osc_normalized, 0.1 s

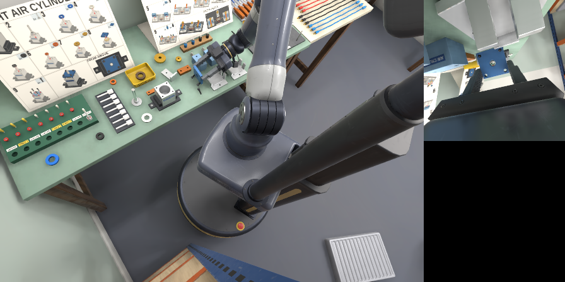R 354 -163 860, 41 79 -46, -89 46 -1, 58. Base. Camera 76 396 1608, 10 -40 -91, -85 -52 13

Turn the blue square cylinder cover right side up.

[-0.002, 0.009, 0.009, 0.041, -0.015, -0.087, 0.13, 0.000, 0.000, 0.000]
